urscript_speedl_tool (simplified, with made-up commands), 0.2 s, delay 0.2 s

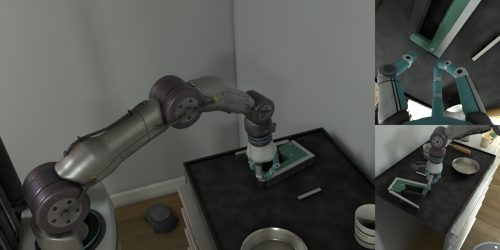R 121 784 854, 9 99 5, 55 0 -83, 27, tips 0 -47 123, 7 4 124, -6 3 123. Camera 837, -6 57 82, 99 11 0

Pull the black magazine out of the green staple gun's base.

speedl(in_tool([-0.004, 0.003, 0.050, 0.00, 0.00, 0.00]), a=5)
rq_move(198)
set_thumb([0.000, 0.000, 0.000])
set_index([0.000, 0.000, 0.000])
set_middle([0.000, 0.000, 0.000])
